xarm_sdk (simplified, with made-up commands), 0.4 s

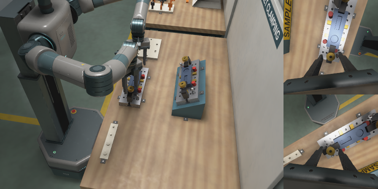R 496 -107 952, 0 0 -100, 61 79 0, 65. L 496 109 950, 0 0 -100, -93 -37 0, 66. Base. Camera 720 -1077 1936, -11 68 -72, 98 17 1
right.set_servo_cartesian([495.8, -106.8, 951.6, -179.7, -0.1, 142.6])
right.set_gripper_position(434)
left.set_servo_cartesian([496.3, 109.2, 950.2, -180.0, 0.0, -68.2])
left.set_gripper_position(436)
base.move(0.0, 0.0, 0.0)

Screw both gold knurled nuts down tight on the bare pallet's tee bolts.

right.set_servo_cartesian([495.9, -107.1, 956.6, -179.7, -0.2, 142.9])
left.set_servo_cartesian([496.6, 108.4, 955.5, -179.9, 0.1, -68.1])
left.set_gripper_position(434)
base.move(-0.1, 0.0, 0.0)
